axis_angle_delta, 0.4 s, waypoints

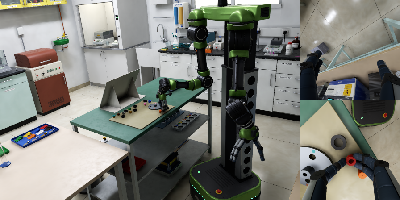R 367 -297 26, 0 0 -100, 1 100 0, 15, tips 0 -16 145, 12 17 146, -12 17 146. L 372 635 126, 25 28 -93, -95 23 -19, 126, tips 0 75 145, 12 -74 147, -12 -74 147. Base. Camera 1110 1389 848, -33 -87 -37, -92 39 -9

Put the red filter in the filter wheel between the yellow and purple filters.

right position: -0.7 -1.1 2.0; rotation: -0.08 0.15 -0.99 0.5; gripper: 0.0; thumb: 0.0 0.9 -0.3; index: 0.0 -0.7 -0.3; middle: 0.0 -0.6 -0.2
left position: 0.0 0.0 0.0
